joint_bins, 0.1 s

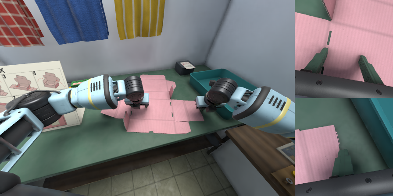R joints 102 42 -72 99 55 -87 48, 612 -242 797, 38 -9 -92, 7 -99 12, 0. L joints 108 27 -82 99 55 -87 75, 590 105 798, 40 3 -92, 7 -100 0, 70. Torso joints 316. Base. Head 7 44. Camera 222 10 1220, 71 9 -69, 13 -99 0

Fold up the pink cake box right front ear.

131 126 128 128 128 123 128 0 128 128 128 128 128 128 128 162 128 128 128 128 128 128
